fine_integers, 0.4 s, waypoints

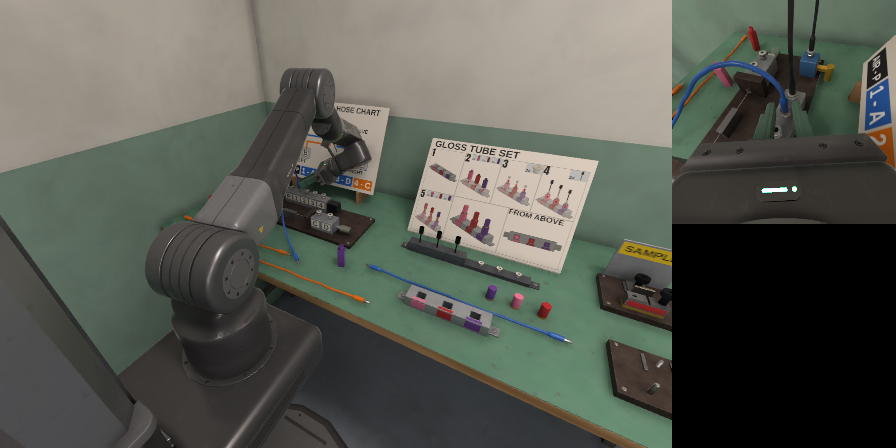R 670 265 95, -33 82 -48, 93 37 -1, 22. Base. Camera -140 -344 562, 72 43 -54, 50 -87 -2
66960,26484,9516,-12045,-17772,-7124,2220,0,0,0

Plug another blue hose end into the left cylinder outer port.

63609,22269,12516,-13786,-17558,-4946,2220,49,-12,-4
